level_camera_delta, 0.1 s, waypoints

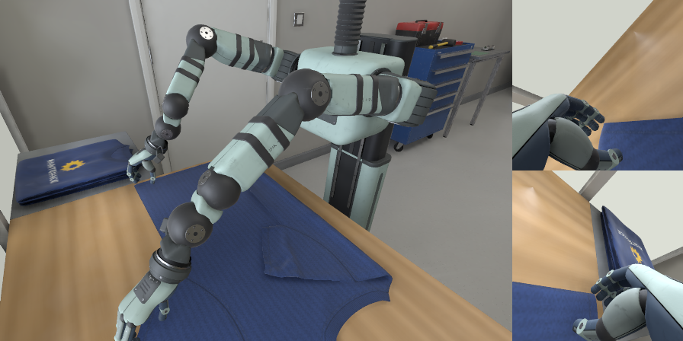R -345 481 727, -2 100 0, -100 -2 9, 38, tips 13 14 105, 17 65 105, 4 65 105, -11 65 102. L -184 477 271, -2 100 -3, 72 3 69, 38, tips 13 -14 104, 18 -65 105, 3 -64 105, -10 -65 102. Base. Camera 517, 0 52 85, 100 0 0

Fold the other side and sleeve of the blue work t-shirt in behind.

R500509501500500500501t500500500i501501500m500501500r500500500 L500508500501501499499t500500500i500499500m500500500r500500500 B500500500
